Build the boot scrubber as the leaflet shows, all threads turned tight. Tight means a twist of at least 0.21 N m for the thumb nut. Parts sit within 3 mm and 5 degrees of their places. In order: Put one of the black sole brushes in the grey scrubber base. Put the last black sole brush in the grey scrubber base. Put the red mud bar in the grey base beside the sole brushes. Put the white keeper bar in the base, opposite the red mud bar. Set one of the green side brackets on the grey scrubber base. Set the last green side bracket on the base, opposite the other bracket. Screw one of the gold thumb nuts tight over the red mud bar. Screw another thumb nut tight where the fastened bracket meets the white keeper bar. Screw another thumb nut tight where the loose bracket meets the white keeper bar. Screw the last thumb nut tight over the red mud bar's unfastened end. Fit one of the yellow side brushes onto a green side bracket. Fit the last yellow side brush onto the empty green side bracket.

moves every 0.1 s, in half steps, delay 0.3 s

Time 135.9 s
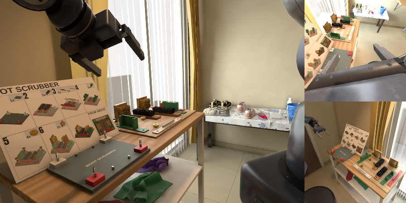C511 R480500369536555575593472476110e526417315

hold
B498496498
B493486492
R501500504 B486473484
B479462478
B474454473
B472449470
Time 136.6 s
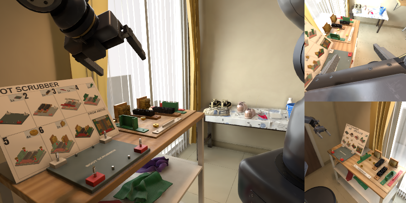C511 R482500378538555575592472474110e526417323

B472449470
B474453472
B478460477
B485472483
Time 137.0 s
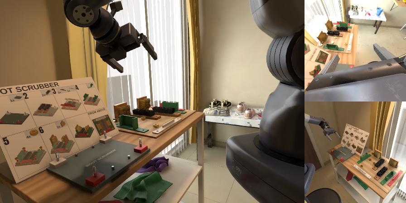C511 R491500410544555571590472466110e531417351

B492485491
B497492495
B496487493
B491474486
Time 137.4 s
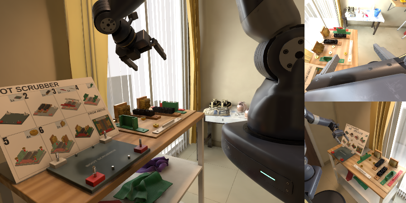C511 R499500429548555568588472462110e534417367

B485460479
B482451474
B481446471
B481447471
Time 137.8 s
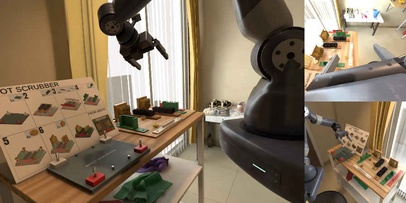C511 R503500443551555567586472458110e537417381

B482450472
B485460477
B489470484
B494484491
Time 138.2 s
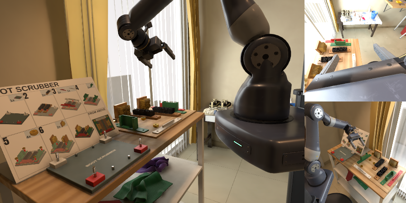C511 R513500471555555563583472452110e541417403

hold
hold
hold
hold
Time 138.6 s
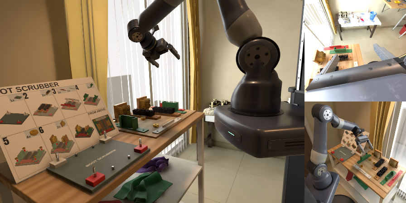C511 R520500486558555560581472448110e545417420

hold
hold
R502502502
R500510510500498500500
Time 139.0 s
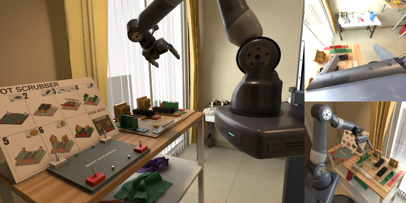C511 R519500485558555560581472448110e545417419

R501522522500494502495
R498536536499482504500
R497546546499470508494
R495546546496464510500
R496540540495462509495
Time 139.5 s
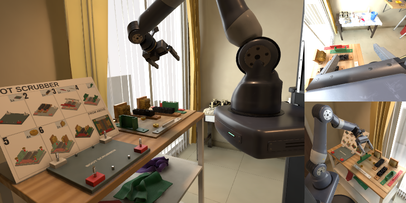C511 R519503489555555562583472451105e544418422

R494538538495462509500
R494538538496462510496
R492538535495462509500
R492538535493462507495
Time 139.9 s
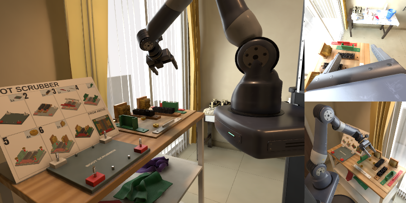C511 R518513498534560572594477476095e548417424

R495538534493462507500
R495540532491464507495
R496542528485464504500
R496544526484464501496
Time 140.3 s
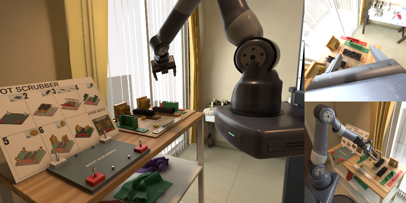C511 R516522506509565575598482504086e551417428

R499542522484466501500
R499542518484466501495
R500542516483466503500
R502542514487466504496
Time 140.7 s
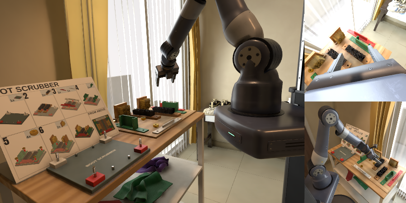C511 R515531512488573567594486531077e553419436

R502542512491464505500
R503544509493462505495
R503548509495462505500
R505552509499464508500
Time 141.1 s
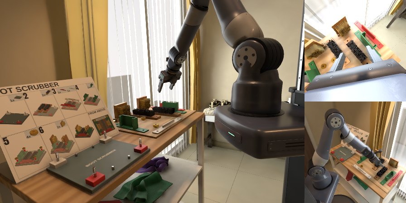C511 R515541515471579553583493556068e555424446

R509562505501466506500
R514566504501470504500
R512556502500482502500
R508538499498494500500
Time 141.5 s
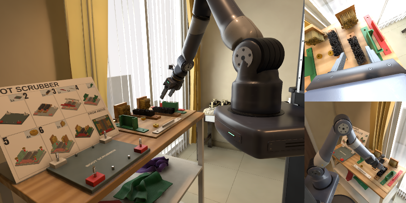C511 R516552517454579540565499576063e558432460

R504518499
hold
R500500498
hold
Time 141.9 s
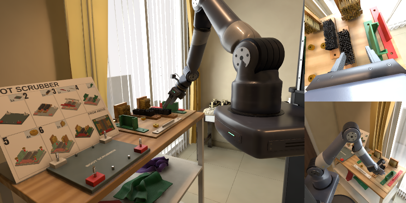C511 R518563518449579534555500583063e558439467

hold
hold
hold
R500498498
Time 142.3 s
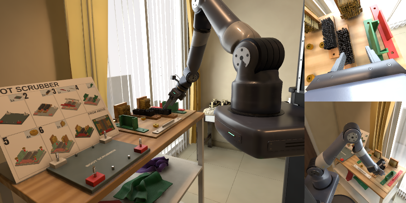C511 R518563518449579534555500583063e558439467

hold
R500498498
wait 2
R506492487502500502500
R513488470503500505500
R518488450505502507500
R519494442507502509500
R514504450505502507500
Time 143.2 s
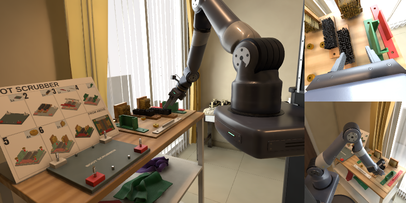C511 R519562517448578534555500583063e559438466

R508510465504500503500
R501510480
hold
R500500498
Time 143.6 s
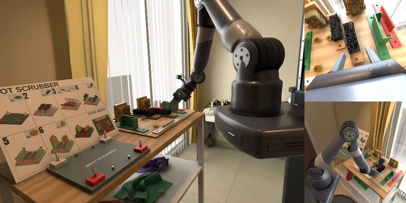C511 R522562505445574538557500582063e560436465

hold
R500502500
R493512505
R484522514498498502500
R473536520
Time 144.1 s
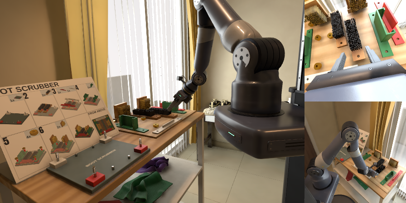C511 R522563503444574538556499583063e560437465

R466544523
R471540520
R480526513
R489512506
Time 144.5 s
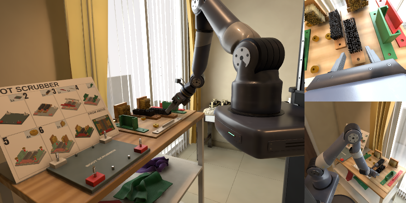C511 R519567506443574537555501583063e557442469

hold
R500500498500500500460
R500500498500500500460
R500500498500500500460
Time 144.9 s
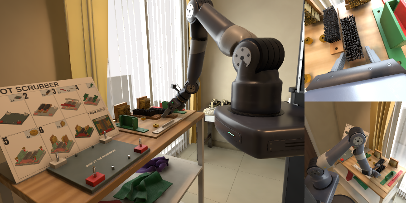C511 R514574510444574537555501583063e553448472

R500500498500500500460
R500500498500500500490
R500500498500500500490
R500500498500500500490
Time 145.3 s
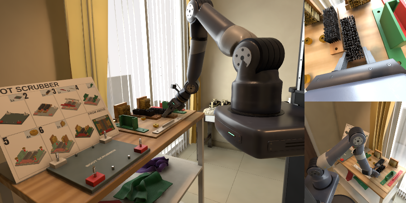C511 R514574510444574537555500583046e553448472

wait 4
R500484500
R498464498502500500500
R490434488
R480414475
R468406459498500500500
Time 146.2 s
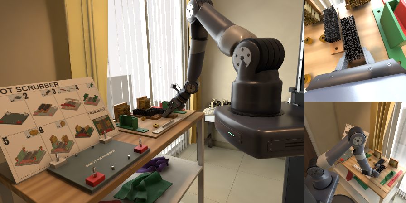C511 R514573509444574537556501583045e553447472

R460412447
R455416440498498502500
R454424434496496499500
R455432424
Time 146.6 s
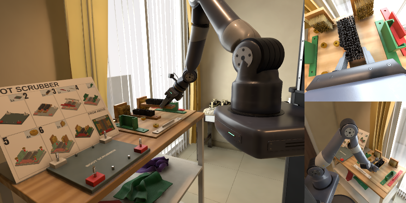C511 R509554503444574537556500583045e554429454

R456442416496498497500
R458450408494498497500
R460458405495500495500
R463464399497500495500
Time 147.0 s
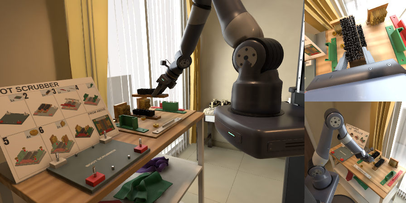C511 R500539488444575535554501584045e555418434

R465470401500502498500
R463474399
R463480397502502500500
R466488395504502501500
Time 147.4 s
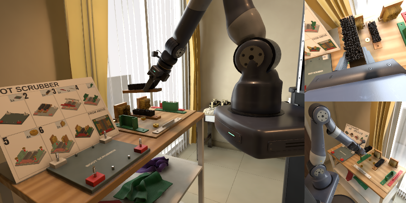C511 R491530467447578533554501584045e558413418

R467498398504502503500
R467512398503500507500
R465524397503500507500
R468538404501500506500
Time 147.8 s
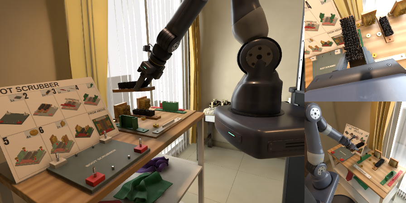C511 R484526448448578536556499583045e559411410

R470552406501500506500
R475564413
R478574420500498502500
R482582430
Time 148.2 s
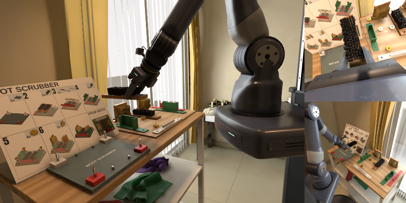C511 R477531426446574539557498582045e549414403

R486586437
R487586443
R489580452
R493560465
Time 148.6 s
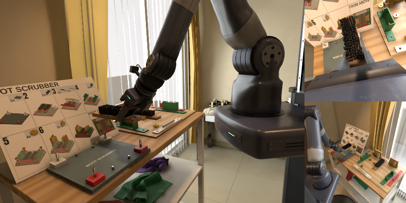C511 R472549407444573539556499583045e526428388

R497536477
R500516490
hold
hold
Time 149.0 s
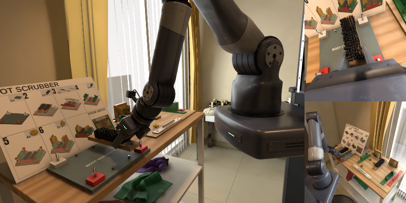C511 R469564398444573539556499583045e517438380

hold
hold
R502498502500500502500
R501498504
hold
